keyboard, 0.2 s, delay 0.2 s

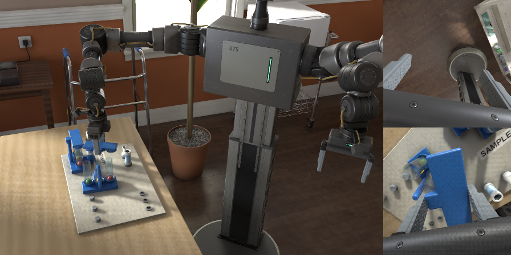R -323 917 1357, 0 100 0, 8 0 100, 63. L 453 712 962, 0 100 0, -92 0 39, 110. Base. Camera 1091, 2 52 86, 100 -4 0

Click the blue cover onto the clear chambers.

R> a1 f6 s15 q6 x8
